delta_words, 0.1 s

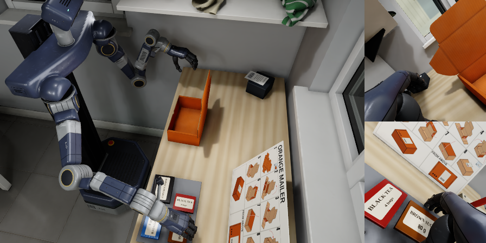R -25 1041 358, 0 100 0, 98 0 -20, 83, tips 15 -2 125, 21 96 125, 4 96 125, -13 96 122, -28 97 106. L 14 896 1122, 40 91 -13, -86 42 28, 72, tips 15 -3 124, 21 -91 125, 4 -91 126, -13 -91 121, -27 -89 109. Base. Camera 1872, -1 76 65, 100 1 0

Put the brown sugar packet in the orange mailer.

R down 5 tipaway 0 close 1t500502500i500499500m500499500r500499500l500499500 L right 0 tipaway 0 open 1t500500500i500500500m500500500r500500500l499497499 B500500500
